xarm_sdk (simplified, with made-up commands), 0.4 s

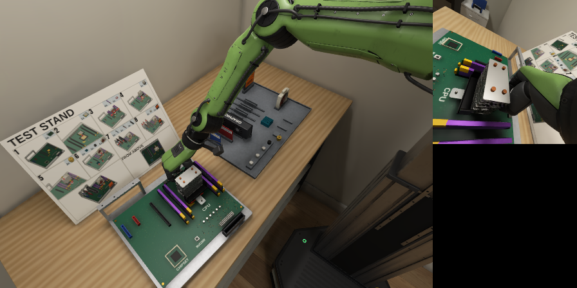R 281 -613 58, 0 0 -100, 89 -45 0, 7, tips 14 31 124, 16 62 126, 7 44 70, -10 41 62. Base. Camera 522 -263 730, -48 -40 -78, -63 77 0
arm.set_servo_cartesian([280.6, -612.8, 58.2, -180.0, 0.0, 63.4])
arm.set_gripper_position(63)
arm.move_thumb(14.3, 30.9, 124.1)
arm.move_index(15.8, 62.0, 125.8)
arm.move_middle(6.8, 43.9, 69.7)
arm.move_ring(-9.9, 40.6, 62.1)
base.move(0.0, 0.0, 0.0)

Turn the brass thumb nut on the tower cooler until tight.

arm.set_servo_cartesian([280.5, -612.5, 58.1, -179.9, 0.0, 63.3])
arm.set_gripper_position(50)
arm.move_thumb(2.5, 33.4, 123.9)
arm.move_index(28.0, 60.3, 125.7)
arm.move_middle(6.8, 43.9, 68.9)
arm.move_ring(-9.9, 40.6, 62.2)
base.move(0.1, 0.0, 0.0)
